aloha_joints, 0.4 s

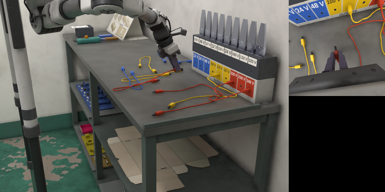R joints 73 107 -104 120 76 -53 57, 737 -119 73, 42 -2 -91, -4 -100 0, 13. Torso joints 620. Base. Camera 22 -1338 489, 39 85 -36, 91 -42 -1
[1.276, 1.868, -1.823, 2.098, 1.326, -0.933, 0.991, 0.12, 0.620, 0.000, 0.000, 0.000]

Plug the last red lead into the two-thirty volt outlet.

[1.350, 1.829, -1.831, 1.865, 1.474, -0.874, 0.648, 0.00, 0.620, 0.000, 0.000, 0.000]
